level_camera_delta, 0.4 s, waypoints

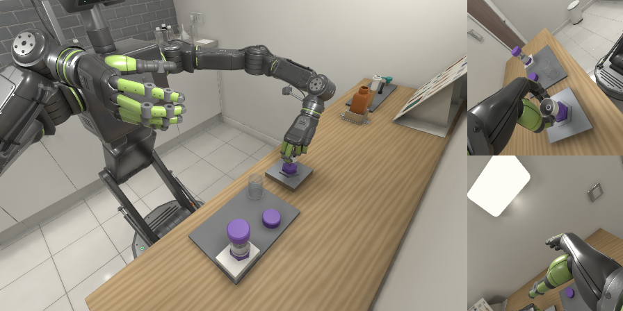R -105 138 351, 94 22 28, 26 11 -96, 96, tips 15 -12 123, 21 106 124, 4 106 125, -13 107 122, -28 104 102. L 158 496 580, -1 100 1, 65 0 76, 34, tips 15 -20 124, 23 -70 125, 6 -69 125, -10 -43 55, -22 -42 51. Base. Camera 1452, -4 64 77, 100 7 0

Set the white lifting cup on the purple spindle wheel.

R499500499 L498500499500551500485t502487497i499508498m500503499r500501500l500500500 B500500500
